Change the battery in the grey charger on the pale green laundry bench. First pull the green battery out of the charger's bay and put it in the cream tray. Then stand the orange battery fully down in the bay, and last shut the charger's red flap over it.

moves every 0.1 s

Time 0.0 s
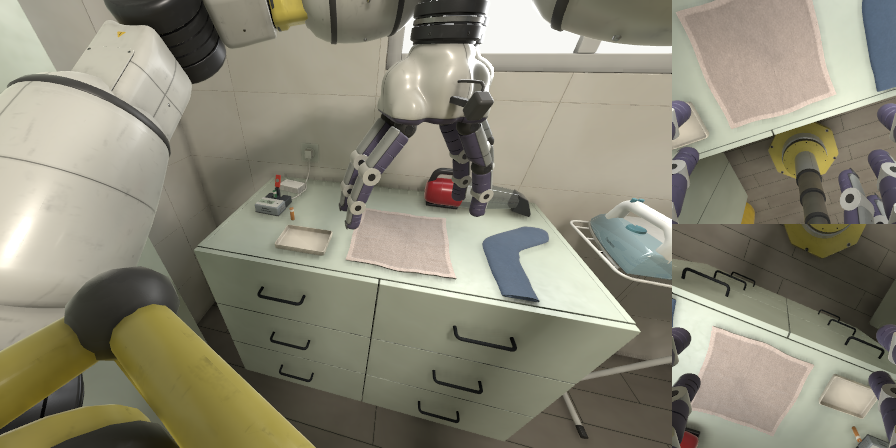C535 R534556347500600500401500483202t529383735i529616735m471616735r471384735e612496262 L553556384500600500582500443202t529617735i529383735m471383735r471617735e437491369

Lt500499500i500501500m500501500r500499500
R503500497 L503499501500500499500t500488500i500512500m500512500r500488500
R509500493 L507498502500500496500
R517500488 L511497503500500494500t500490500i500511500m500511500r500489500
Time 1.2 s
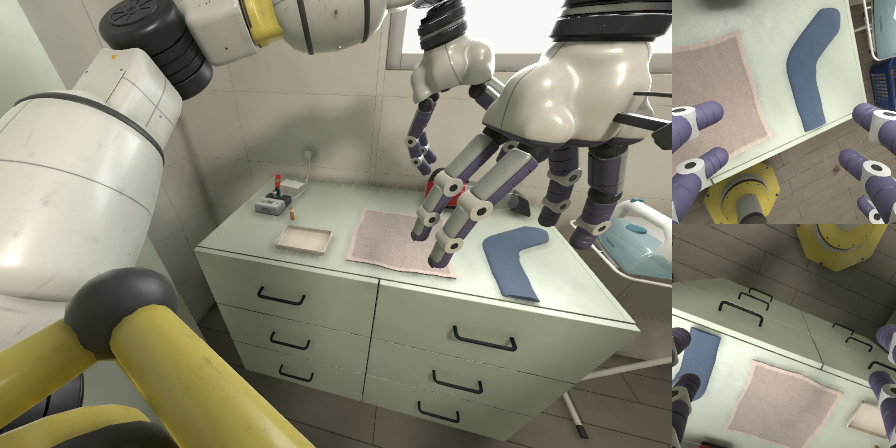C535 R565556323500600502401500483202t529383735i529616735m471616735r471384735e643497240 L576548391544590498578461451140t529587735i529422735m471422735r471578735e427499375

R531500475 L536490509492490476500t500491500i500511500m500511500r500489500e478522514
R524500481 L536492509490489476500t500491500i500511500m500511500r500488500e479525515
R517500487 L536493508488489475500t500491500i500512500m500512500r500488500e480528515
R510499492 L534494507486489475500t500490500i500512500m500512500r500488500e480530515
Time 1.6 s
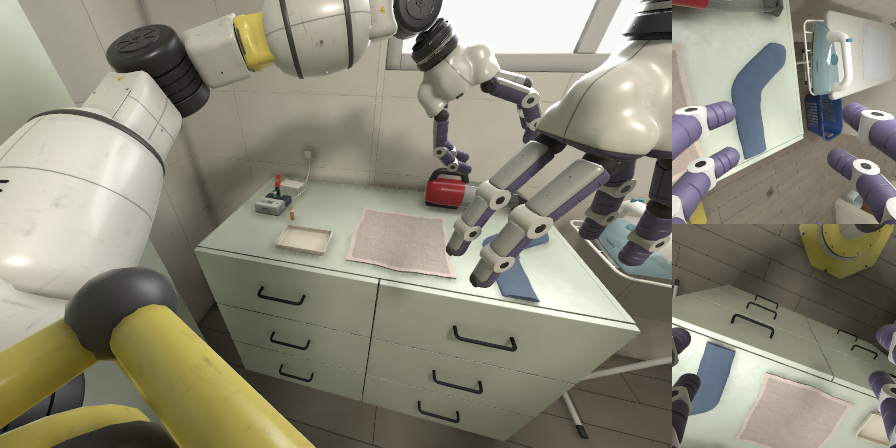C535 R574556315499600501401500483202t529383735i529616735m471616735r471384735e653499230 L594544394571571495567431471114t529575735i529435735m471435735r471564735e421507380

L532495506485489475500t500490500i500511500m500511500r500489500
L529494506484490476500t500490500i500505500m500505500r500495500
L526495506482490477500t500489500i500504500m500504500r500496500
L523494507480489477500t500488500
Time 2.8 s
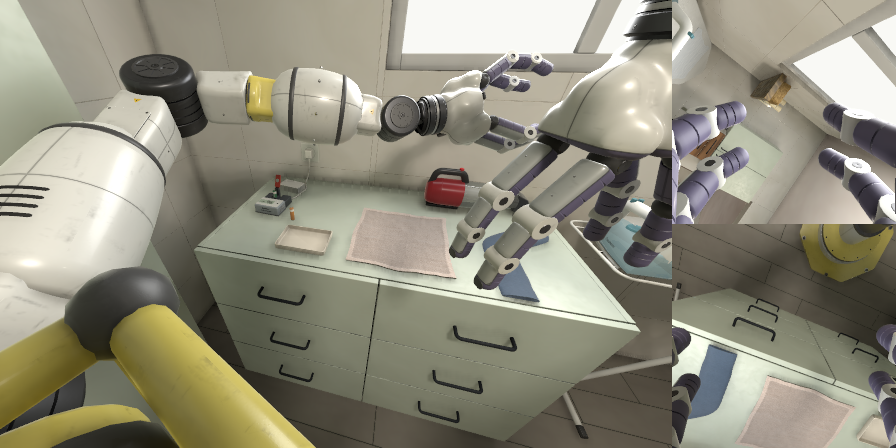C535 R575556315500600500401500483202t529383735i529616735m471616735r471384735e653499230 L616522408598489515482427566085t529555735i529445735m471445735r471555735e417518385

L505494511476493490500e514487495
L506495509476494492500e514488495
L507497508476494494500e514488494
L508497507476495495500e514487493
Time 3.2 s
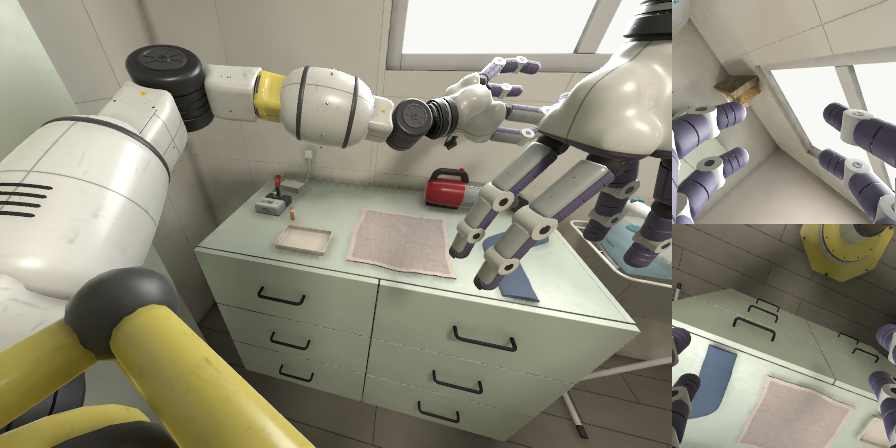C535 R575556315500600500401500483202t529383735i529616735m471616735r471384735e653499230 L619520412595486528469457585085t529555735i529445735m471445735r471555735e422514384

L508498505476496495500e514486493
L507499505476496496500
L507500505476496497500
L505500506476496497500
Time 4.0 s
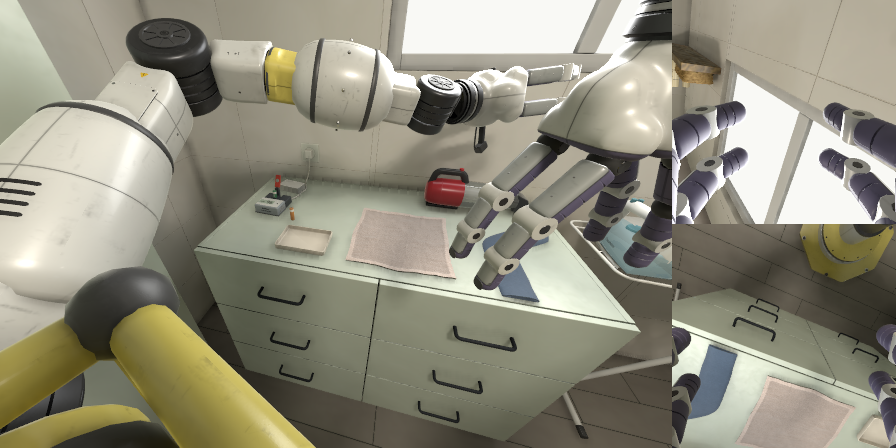C535 R575556315500600500401500483202t529383735i529616735m471616735r471384735e653499230 L622520420590500544458529586085t529555735i529445735m471445735r471555735e430506379

L499496510477495496500
L499496509477494495500
L498495509477493494500
L498495509478491494500
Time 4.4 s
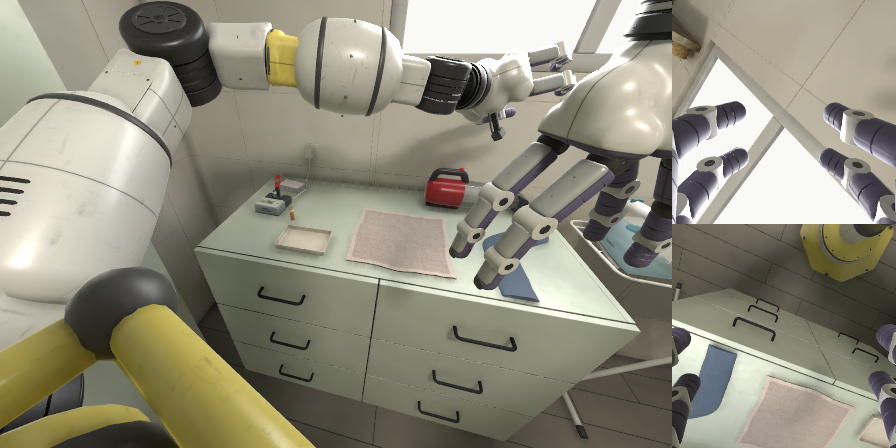C535 R575556315500600500401500483202t529383735i529616735m471616735r471384735e653499230 L622518424586509550455560566085t529555735i529445735m471445735r471555735e432501376

L498495509479490495500e511486490
L499496508480489495500e513486489
L498496508481487494500e515489490
L497498506482485494500e518490491
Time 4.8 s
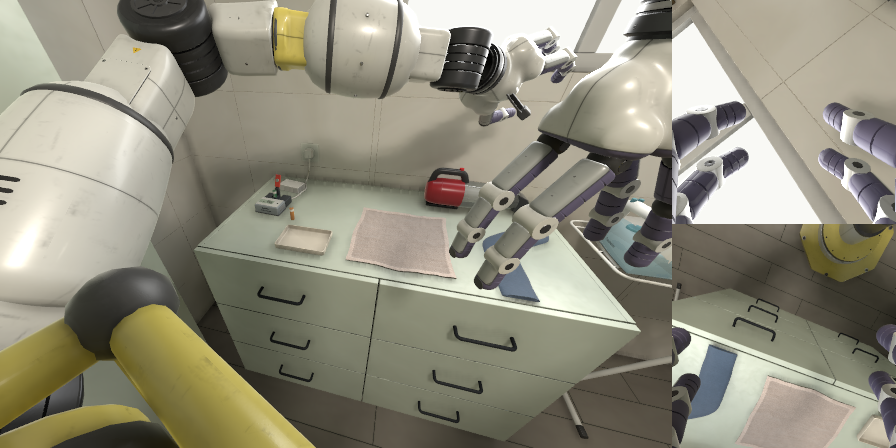C535 R575556315500600500401500483202t529383735i529616735m471616735r471384735e653499230 L620517428578518560453580536085t529555735i529445735m471445735r471555735e436496372

L498499502483484494500e522491490
L500499499485484495500
L502502497486484496500
L502502498487483495500
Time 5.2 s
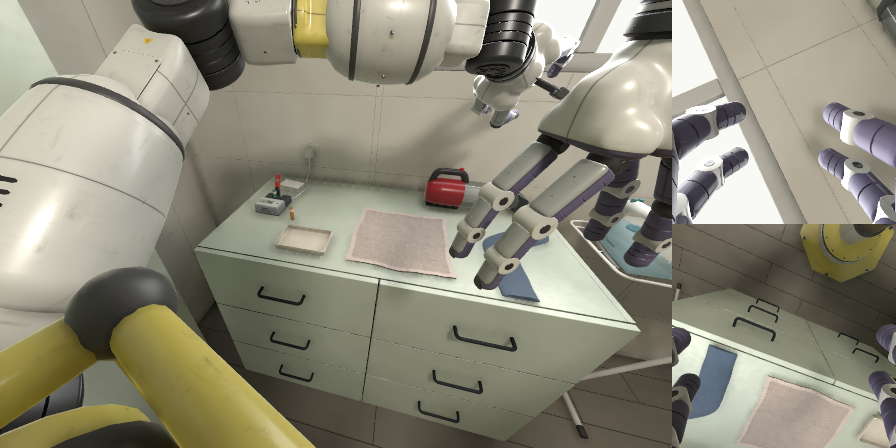C535 R575556315500600500401500483202t529383735i529616735m471616735r471384735e653499230 L620517429566527570454588509085t529555735i529445735m471445735r471555735e446493368

L500503500488481495500
L497501505489478494500e538494482
L495499509491476493500e541494479
L491496513493475492500e541497480
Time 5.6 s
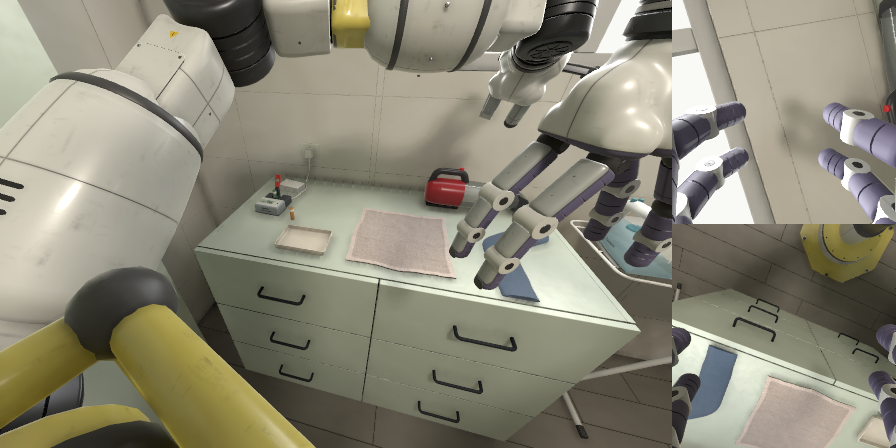C535 R575556315500600500401500483202t529383735i529616735m471616735r471384735e652499231 L617518432544536582467592478085t529555735i529445735m471445735r471555735e460491362

L487495519494472491500e544501479
L482495525495470490500e546505479
L478497528495468489500e548511479
L473499529496467488500e548516479
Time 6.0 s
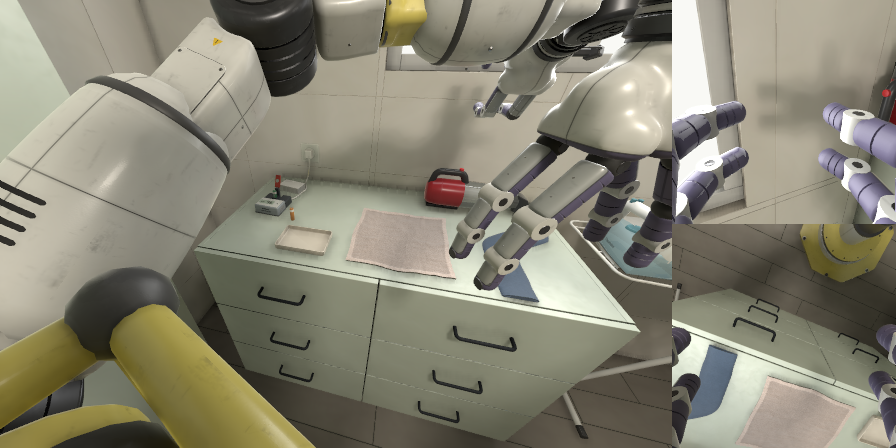C535 R575556315500600500401500483202t529383735i529616735m471616735r471384735e653499231 L607517442512541590496591459085t529555735i529445735m471445735r471555735e477494354

L468504529497466488500e549522480
L464510526497466488500e546526481
L460515523497466488500e545530482
L459518517498468489500e541531484
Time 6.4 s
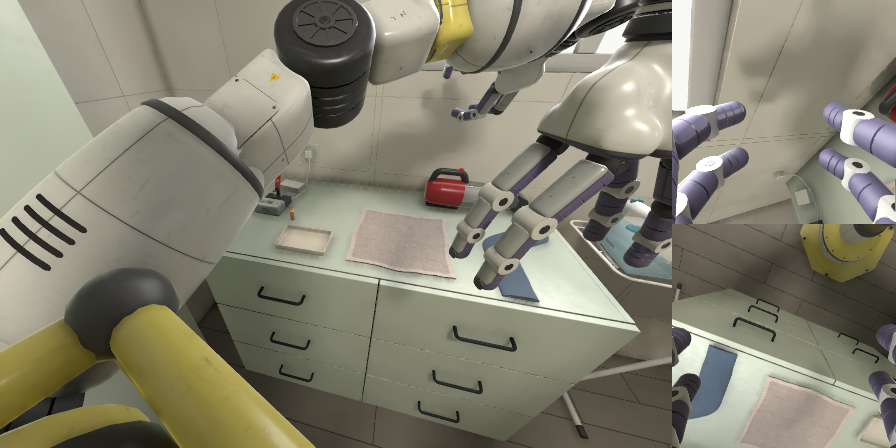C535 R575556315500600500401500483202t529383735i529616735m471616735r471384735e652499231 L590522452478550584533585459085t529555735i529445735m471445735r471555735e496503347

L461521511499470489500e535531485
L464522506500473490500
L467521504500476491500
L473517501501480493500
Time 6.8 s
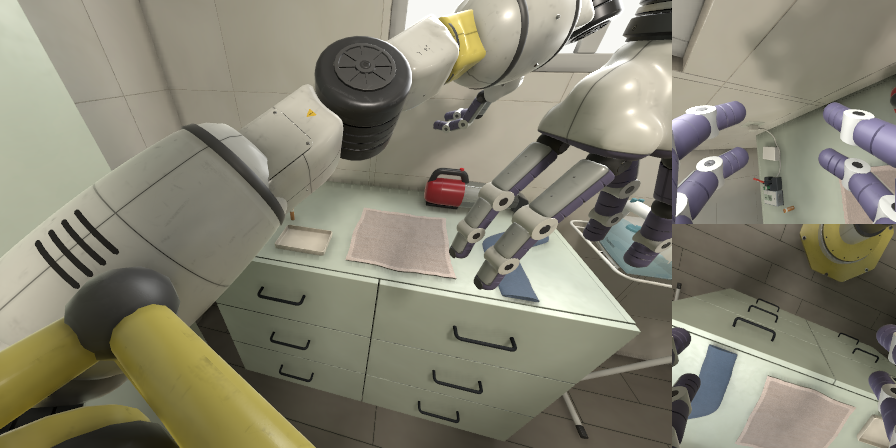C535 R575556315500600500401500483202t529383735i529616735m471616735r471384735e653499230 L575531454459557571559576473085t529555735i529445735m471445735r471555735e507514343

L480512499502483494500
L487507498503489496500
L494504498502495499500
hold
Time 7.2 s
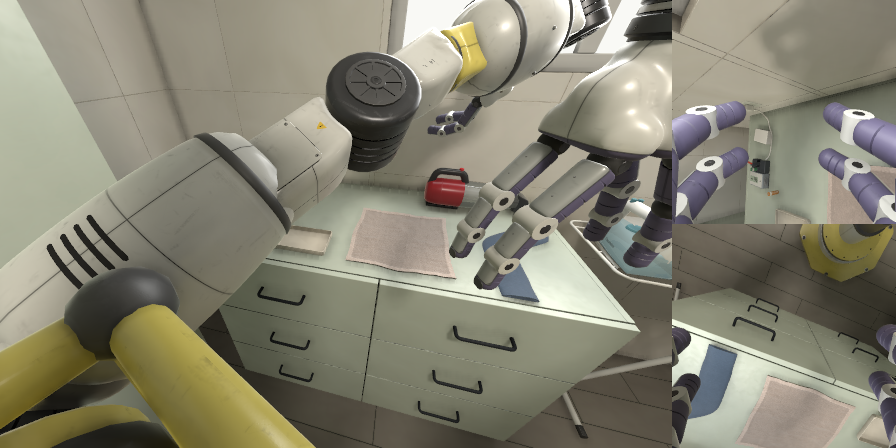C535 R575556315500600500401500483202t529383735i529616735m471616735r471384735e653499230 L570534453453558567567573483085t529555735i529445735m471445735r471555735e511518342

hold
L501500500
hold
hold
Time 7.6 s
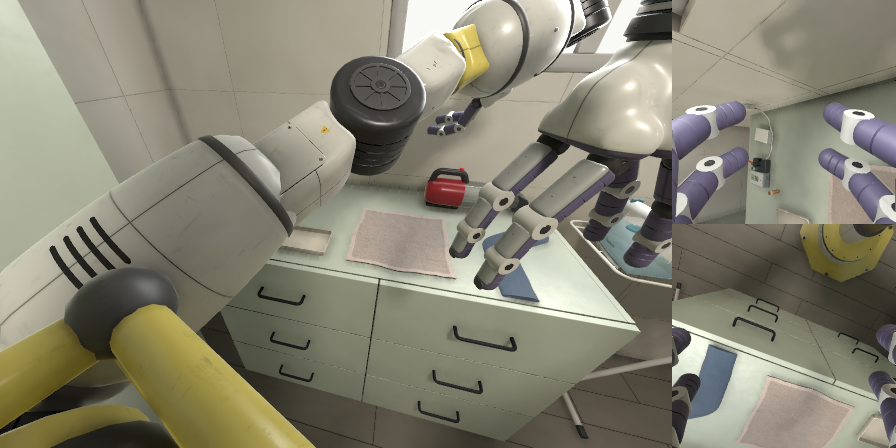C535 R575556315500600500401500483202t529383735i529616735m471616735r471384735e653499230 L570534453453558566566573483085t529555735i529445735m471445735r471555735e512519341

hold
L500499500
L500498500
L501497500
L501496499
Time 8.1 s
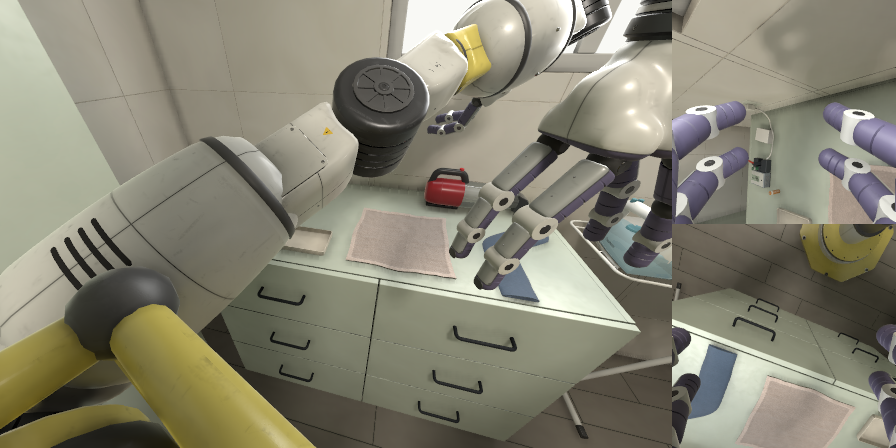C535 R575556315500600500401500483202t529383735i529616735m471616735r471384735e653499230 L570534453453558566566573483085t529555735i529445735m471445735r471555735e513520339

L502496498500501500500
L502495499501501499500
L501494500
L502493499500501499500
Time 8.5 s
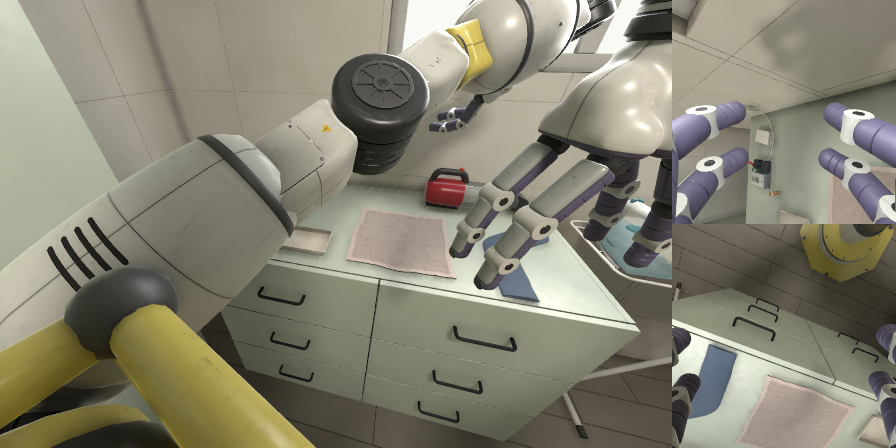C535 R575556315500600500401500483202t529383735i529616735m471616735r471384735e653499230 L571531453454558567567573483085t529555735i529445735m471445735r471555735e513519339

L504493498500502499500
L502491499
L502491499500501499500e497498500
L504491497500502498500e496496505
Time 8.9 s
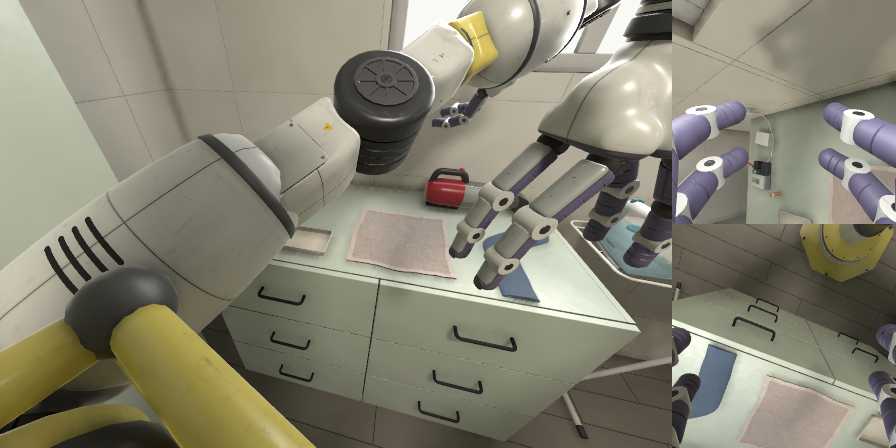C535 R575556315500600500401500483202t529383735i529616735m471616735r471384735e652499231 L572528452456559568567572481085t529555735i529445735m471445735r471555735e513517339

L501489499
L502489498501501498500
L504486497501502498500
L502486498501502498500
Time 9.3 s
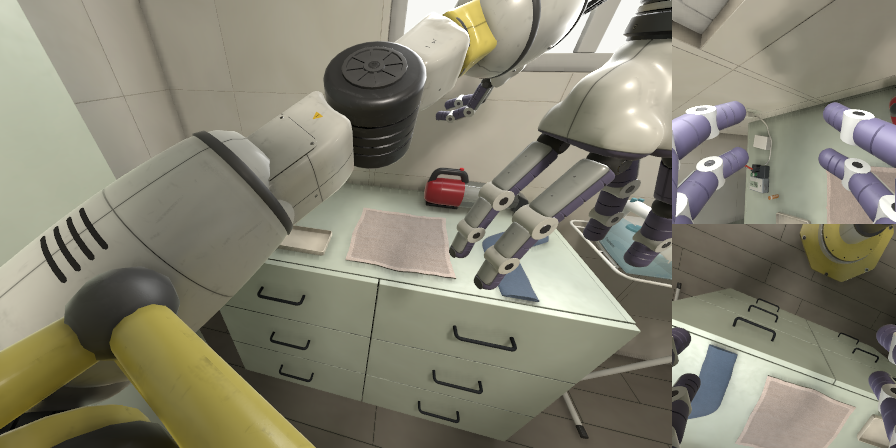C535 R575556315500600500401500483202t529383735i529616735m471616735r471384735e652499230 L573523451459560569569570480085t529555735i529445735m471445735r471555735e511514339

L501486498500502498500e498496500
L502485498500502498500e499497499
L501485498501501498500e498495499
L500483498502501498500e498494499
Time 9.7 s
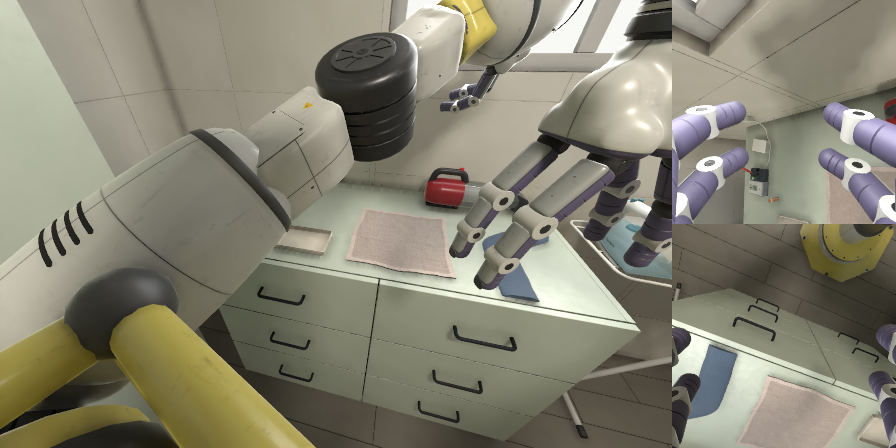C535 R575556315500600500401500483202t529383735i529616735m471616735r471384735e653499230 L574517450463561570570567478085t529555735i529445735m471445735r471555735e510512338

L501482498501502498500e497494499
L500482498501502498500e498494500
L498481499501501497500e496493500
L498481499501501497500e495493499
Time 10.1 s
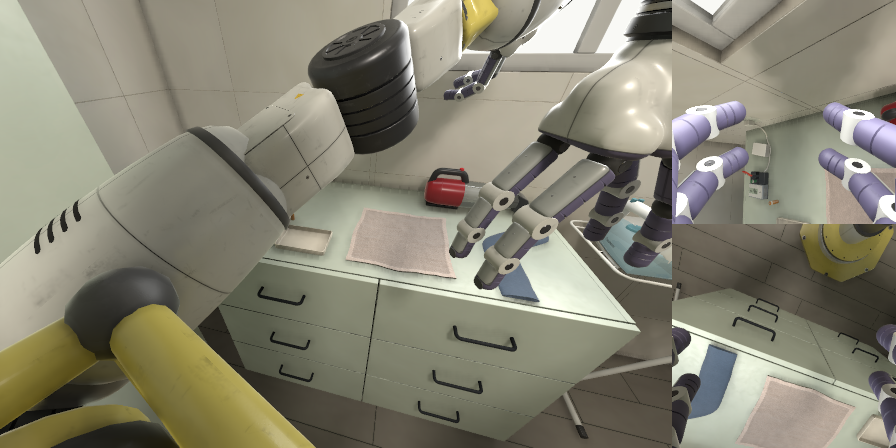C535 R575556315500600500401500483202t529383735i529616735m471616735r471384735e653499230 L574509449468562572573565477085t529555735i529445735m471445735r471555735e509509337

L497479499501501497500e495493500
L497480499501501497500e495494500
L496480499501501497500e495493500
L495480500501501498500e494493499
